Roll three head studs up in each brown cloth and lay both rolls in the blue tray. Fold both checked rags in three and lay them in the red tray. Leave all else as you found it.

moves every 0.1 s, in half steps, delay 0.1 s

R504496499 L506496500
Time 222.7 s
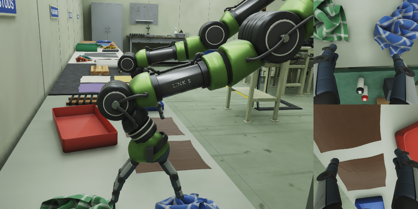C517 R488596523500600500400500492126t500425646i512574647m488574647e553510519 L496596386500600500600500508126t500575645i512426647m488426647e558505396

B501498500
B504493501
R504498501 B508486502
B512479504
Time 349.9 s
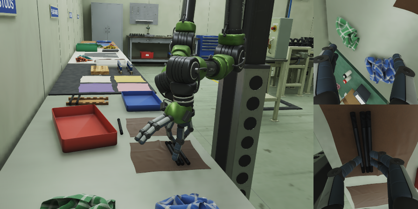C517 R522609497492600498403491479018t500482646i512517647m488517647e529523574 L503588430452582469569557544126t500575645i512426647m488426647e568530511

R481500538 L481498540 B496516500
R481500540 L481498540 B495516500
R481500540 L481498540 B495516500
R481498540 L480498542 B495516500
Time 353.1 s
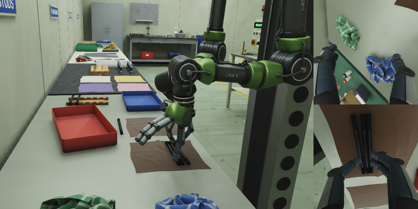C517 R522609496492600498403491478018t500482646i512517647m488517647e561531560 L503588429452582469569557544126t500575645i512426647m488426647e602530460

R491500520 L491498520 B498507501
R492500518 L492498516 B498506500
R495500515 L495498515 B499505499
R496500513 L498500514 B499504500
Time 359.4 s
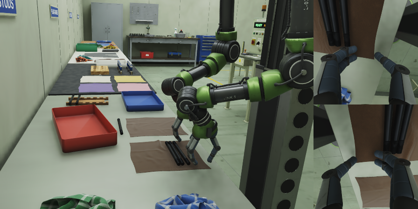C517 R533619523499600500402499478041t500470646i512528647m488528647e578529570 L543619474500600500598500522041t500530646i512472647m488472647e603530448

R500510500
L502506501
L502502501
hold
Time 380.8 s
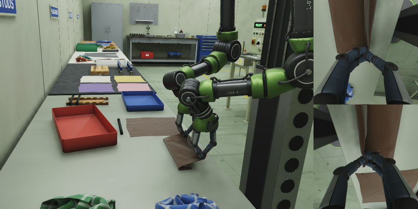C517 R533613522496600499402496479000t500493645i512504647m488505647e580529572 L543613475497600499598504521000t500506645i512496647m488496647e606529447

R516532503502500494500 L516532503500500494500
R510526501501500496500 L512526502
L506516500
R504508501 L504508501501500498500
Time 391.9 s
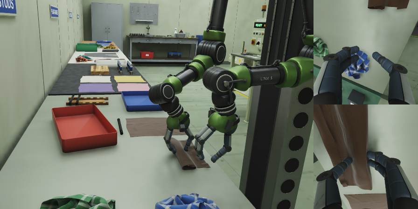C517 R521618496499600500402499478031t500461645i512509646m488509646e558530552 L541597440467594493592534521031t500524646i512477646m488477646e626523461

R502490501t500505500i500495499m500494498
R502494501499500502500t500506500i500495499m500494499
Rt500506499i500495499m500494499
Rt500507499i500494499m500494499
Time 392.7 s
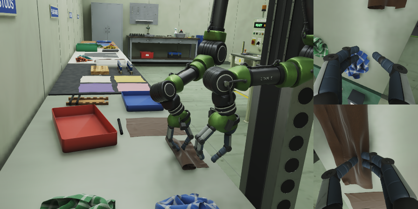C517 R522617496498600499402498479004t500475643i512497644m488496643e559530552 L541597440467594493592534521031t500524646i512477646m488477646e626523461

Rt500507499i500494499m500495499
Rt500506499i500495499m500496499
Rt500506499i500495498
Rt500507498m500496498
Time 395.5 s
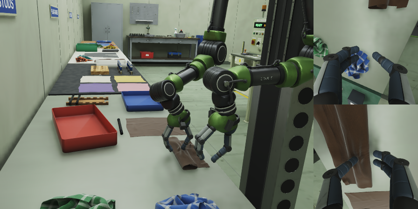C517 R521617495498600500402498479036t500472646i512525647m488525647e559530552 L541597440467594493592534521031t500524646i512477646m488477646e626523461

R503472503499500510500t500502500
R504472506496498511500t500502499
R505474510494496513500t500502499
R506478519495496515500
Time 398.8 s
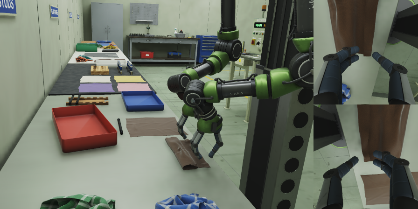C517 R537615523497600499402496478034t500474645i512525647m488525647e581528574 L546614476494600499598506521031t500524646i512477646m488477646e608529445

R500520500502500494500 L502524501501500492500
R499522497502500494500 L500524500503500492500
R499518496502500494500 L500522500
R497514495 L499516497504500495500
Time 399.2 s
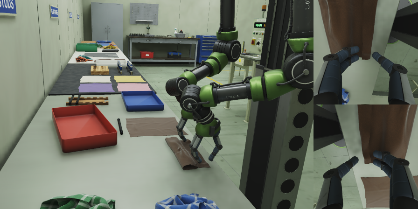C517 R537619523500600500402500478034t500474645i512525647m488525647e580529572 L546618477499600499598501521031t500524646i512477646m488477646e605529447

hold
L501504498
hold
hold
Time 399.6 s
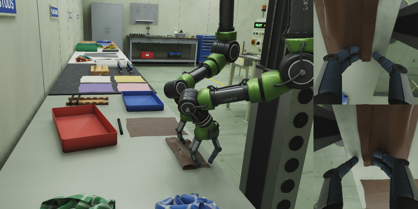C517 R537620523502600501402502478034t500474645i512525647m488525647e578529571 L546620476502600501598498521031t500524646i512477646m488477646e603530448

hold
R504500501 L504500501
R508500503 L508500503
R514500502 L514500502
R520500504 L520500504
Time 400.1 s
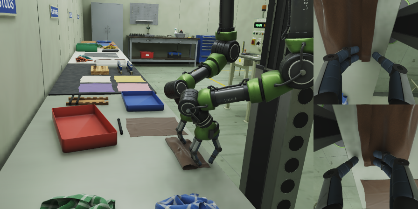C517 R537621523502600501402502478034t500474645i512525647m488525647e578529571 L546621477501600501598498521031t500524646i512477646m488477646e603530447

R523500506 L522500505
R523500506 L523500506
R523500506 L523500506
R523500506 L524500504
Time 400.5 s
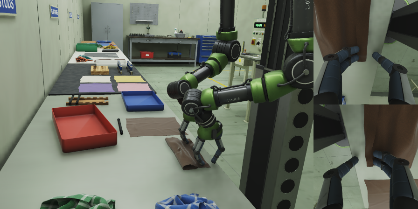C517 R541621524502600501402502478034t500474645i512525647m488525647e579529573 L550621477501600500598499521031t500524646i512477646m488477646e605529446

R523500506 L524500504
R523500506 L523500506
R524500504 L523500506
R524498504 L523500506
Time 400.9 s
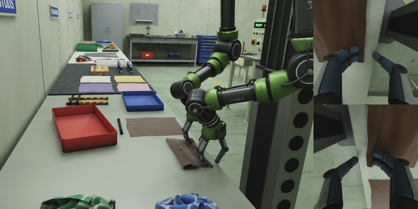C517 R544621524502600501402502478034t500474645i512525647m488525647e581528575 L553621478501600501598499521031t500524646i512477646m488477646e607529445

R523498506 L524500504
R523500506 L523500506
R523500506 L523500506
R522500505 L523500506
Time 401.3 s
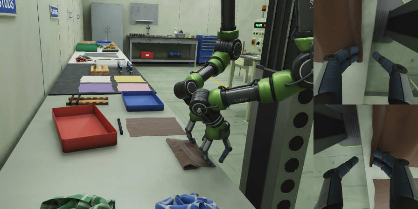C517 R548621525502600501402502478034t500474645i512525647m488525647e582528578 L557621479501600500598499521031t500524646i512477646m488477646e609528443

R522500505 L524500504
R522500505 L522500503
R520500504 L520500504
R516500503 L516500503
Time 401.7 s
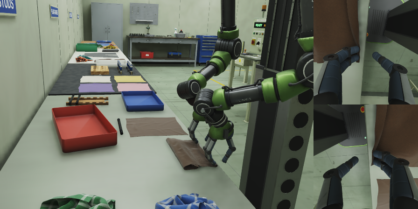C517 R551621526502600501402502478034t500474645i512525647m488525647e583527581 L560621479501600500598499521031t500524646i512477646m488477646e612527441

R512500502
hold
hold
hold
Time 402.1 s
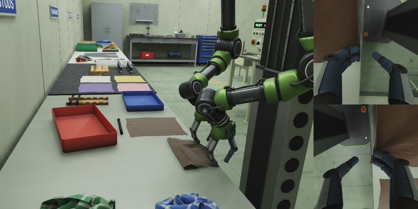C517 R553621526502600501402502478034t500474645i512526647m488525647e583527582 L562621480501600500598499521031t500524646i512477646m488477646e612527440

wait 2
R504500499 L505498504
R508498501501500498500 L509498505
R514498502i500499500 L515498505
R518496504500500500500 L520494502
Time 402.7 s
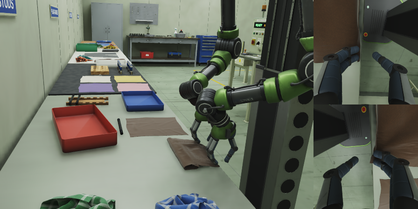C517 R553621526502600501402502478034t500474645i512526647m488525647e583526582 L562621480501600501598499521031t500524646i512477646m488477646e612527440

R519488506498500506500 L521484501498500506500
R516478508498498512500 L519472500496500511500
R509462505496498518500 L513458500494500517500
R503452503494500523500 L502450501496500520500
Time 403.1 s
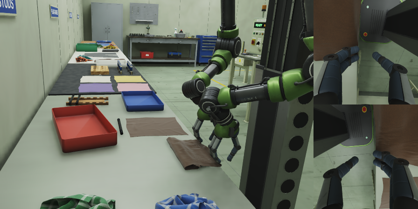C517 R556619527499600500402499478034t500474645i512525647m488525647e585525587 L565618480498600499598502521031t500524646i512477646m488477646e616525435

R497452497493500527500 L489452501498500518500
R491460495494502525500 L481460500499500516500
R491476495496502520500 L483474501
L487486500500500506500
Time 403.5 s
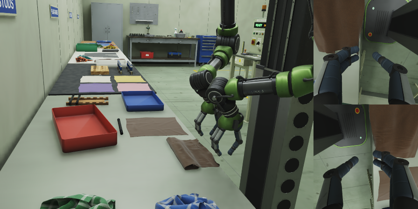C517 R555612527487599498403486478034t500474645i512525647m488525647e585522594 L564612480489599498597511521031t500524646i512477646m488477646e619524431

R498496499
hold
hold
hold
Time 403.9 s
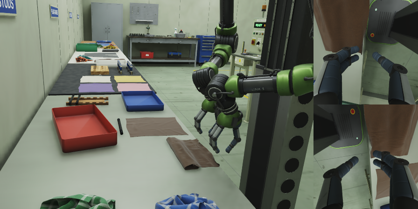C517 R554611527482598497404482479034t500474645i512525647m488525647e584521596 L562610480487599498597513521031t500524646i512477646m488477646e619524431

R493500496502500507500t500508500i500492500m500492500 L491492497500502506500
R485502493501500515500t500502500i500498500m500498500 L479482493501502511500
R478502491501502523500t500509497i500493498m500493498 L466476489501502515500
R472504489501502528500t500505500i500495500m500495500 L459474484501500515500
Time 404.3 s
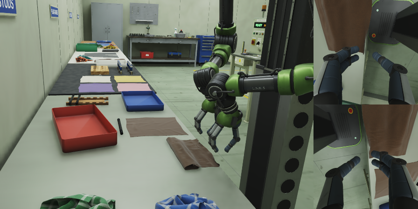C517 R553611526478597497405478479026t500478645i512521647m488521647e583522596 L561609480484599498596516521031t500524646i512477646m488477646e620523431

R465502486500502532500 L455474477499500515500
R459502482499502535500t500502501i500497501m500497501 L453476470499500515500
R453502476496502537500i500499500m500499500 L451476463497500516500
R451502469496502539500t500510496i500492497m500492497 L452478455497498516500
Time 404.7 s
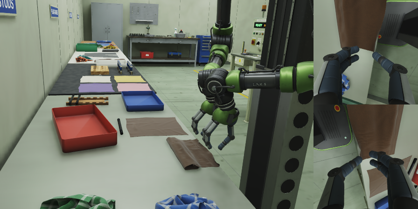C517 R547611524461592498410462480015t500483645i512516647m488516647e579522598 L553605476476597499595524521031t500524646i512477646m488477646e622523433

R447500462493500540500t500502500i500498500m500497500 L455480445496498513500
R446498453491498541500t500505499i500495499m500495499 L458482436496498511500
R444496441487498544500t500497502i500501501m500502501 L464484425495500509500
R443496431487496544500i500501501 L471486417494500506500
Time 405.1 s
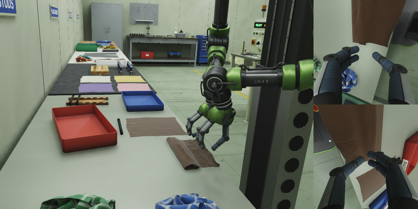C517 R538611518443582494420443482006t500489644i512512646m488511646e574523596 L546601468469595497593531521031t500524646i512477646m488477646e626522439

R443492416485494546500m500502501 L482490408
R447490407483494545500 L494492403494500500500
R456488410484492541500 L505494413495498496500
R469490422487494534500 L513496428
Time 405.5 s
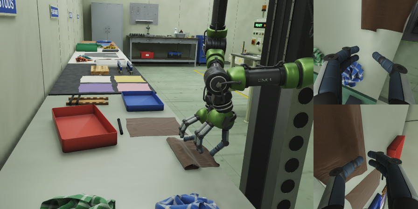C517 R528610503423563486439422486010t500486645i512513647m488514647e568527587 L543600452468595495592533520031t500524646i512477646m488477646e629522452

R482492448491494520500 L511498453
R492496472494496511500
hold
L503500499
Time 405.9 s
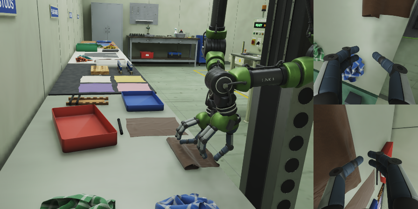C517 R526609497419555482446417488010t500486645i512513647m488514647e567528583 L544600446469595494593532520031t500524646i512477646m488477646e629522457

hold
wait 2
R498508499
R496518501500502500500
R496526501
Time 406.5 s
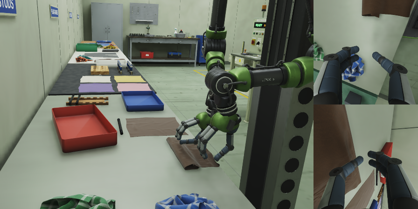C517 R526609496418555481447416488010t500486645i512513647m488514647e567528583 L545600446469595493593532520031t500524646i512477646m488477646e629522457

R496528501
R498520499
hold
R500504500
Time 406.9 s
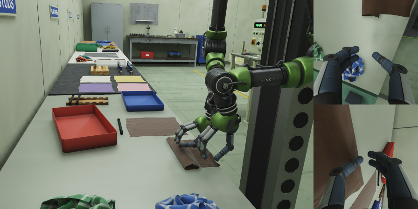C517 R525613496418555482447416488010t500486645i512513647m488514647e567529581 L545600446469595493593532520031t500524646i512477646m488477646e629522457

hold
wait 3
R500502500
hold
R500504500
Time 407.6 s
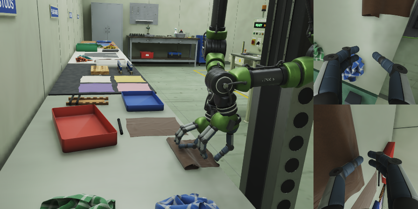C517 R525614496418555482447416488010t500486645i512513647m488514647e567529580 L545600446469595493593532520031t500524646i512477646m488477646e629522457

R502504501
R502504501
R502504501
R500504500
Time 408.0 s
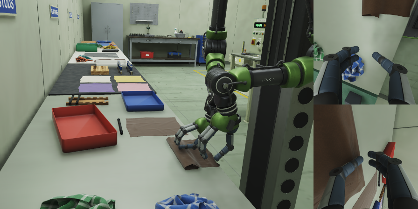C517 R525614496418555482447416488010t500486645i512513647m488514647e567529580 L545600446469595493593532520031t500524646i512477646m488477646e629522457

R500504500
R500504500
hold
R499504502
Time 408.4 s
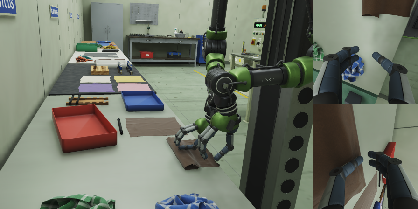C517 R525615496418555482447416488010t500486645i512513647m488514647e567529580 L545600446469595493593532520031t500524646i512477646m488477646e629522457

hold
hold
R502502501
Rt500498501
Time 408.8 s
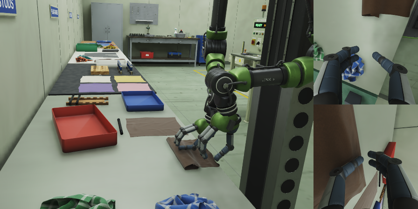C517 R525615496418555482446416488010t500487645i512513647m488514647e567529580 L545600446469595493593532520031t500524646i512477646m488477646e629522457

hold
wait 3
Rt500497501
R499502502
R497502501
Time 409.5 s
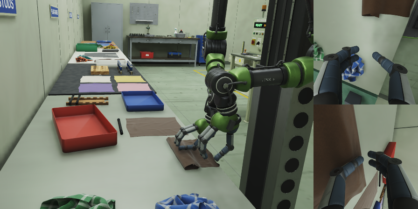C517 R525615496418555482446416488009t500487645i512513647m488514647e567529580 L545600446469595493593532520031t500524646i512477646m488477646e629522457

R494502500t500496501
R488502498
R484502497
R480502496
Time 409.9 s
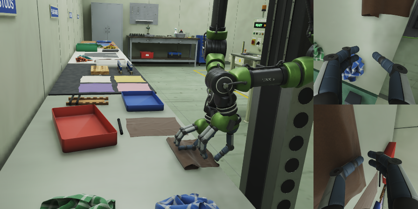C517 R524615496418555482446416488010t500486645i512513647m488514647e567529579 L545600446469595493593532520031t500524646i512477646m488477646e629522457

R480502496t500496501
R478502497 L500500500501500498500
R478502497t500495501
R478502497
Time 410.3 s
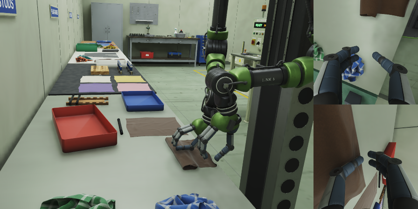C517 R522615496419555482446417488009t500487645i512513647m488514647e568529579 L545600446469595493593532520031t500524646i512477646m488477646e629522457

R480502498
R480502496
R480502496t500495501
R478502495
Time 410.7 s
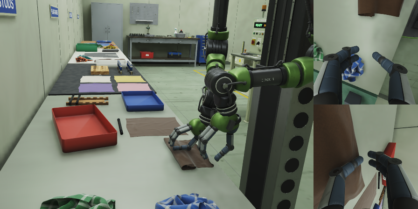C517 R519615495419555482446417488010t500486645i512513647m488514647e569529578 L545600446470595494593531520031t500524646i512477646m488477646e628522457

R478502497
R478502497
R478502497t500495502
R478502497
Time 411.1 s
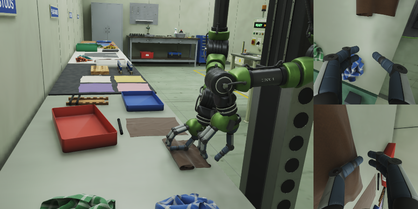C517 R516615494419555482446417488011t500485645i512513647m488514647e569529576 L545600446470595494593531520031t500524646i512477646m488477646e628522457

R478502497t500496502
R480502498
R480502496
R480502496t500497501
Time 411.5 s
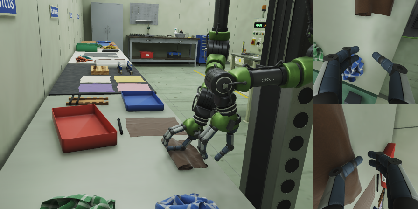C517 R513615494419555482446417488012t500484646i512513647m488514647e570530575 L545600446470595494593531520031t500524646i512477646m488477646e628522457

hold
R490502499
Rt500498500
hold
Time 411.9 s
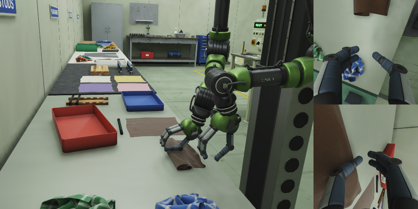C517 R511615493419555482446417488012t500484646i512513647m488514647e570530574 L545600446470595494593531520031t500524646i512477646m488477646e628522457

hold
hold
R496502501t500499500
R490502499
R486502498
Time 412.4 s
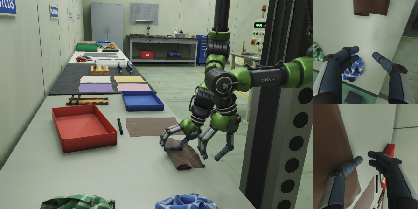C517 R510615493419555482446417488012t500485646i512513647m488514647e570530574 L545600446470595494593531520031t500524646i512477646m488477646e628522457

R482502496
R482502496
R480502496t500499501
R480502498
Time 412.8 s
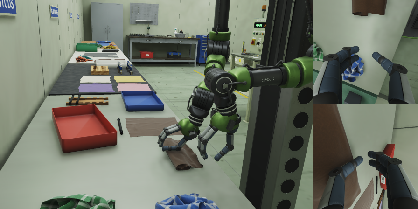C517 R508615493419555482446417488011t500485645i512513647m488514647e570530573 L545600446470595494593531520031t500524646i512477646m488477646e628522457

R480502498
R480502496
R480500496
R480502496
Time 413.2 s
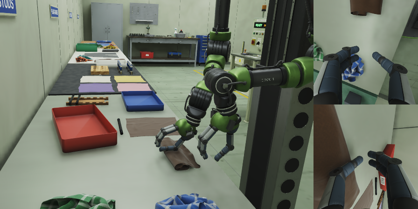C517 R505615492419555482446417488011t500485646i512513647m488514647e570530571 L545600446470595494593531520031t500524646i512477646m488477646e628522457

R480502498t500499500
R480502498
R480502498
R480502496
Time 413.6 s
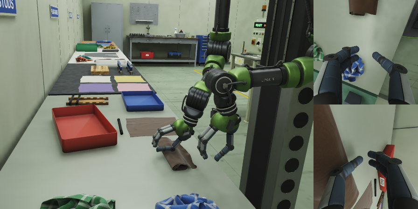C517 R503615492419555482446417488011t500485646i512513647m488514647e570530570 L545600446470595494593531520031t500524646i512477646m488477646e628522457

R478502495
R478500495
R478500495
R480502496
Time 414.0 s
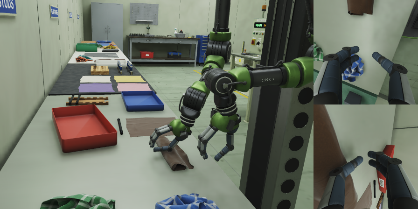C517 R500615491419556482446417488011t500485646i512513647m488514647e569530568 L545600446470595494593531520031t500524646i512477646m488477646e628522457

R482502498
R486502498t500500499
R490502499
hold
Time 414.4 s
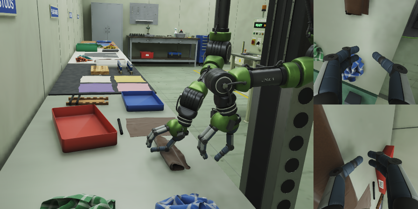C517 R497615490419556482446417488011t500486645i512513647m488514647e569531566 L545600446470595494593531520031t500524646i512477646m488477646e628522457

Rt500499500
R496502501
Rt500499501
hold
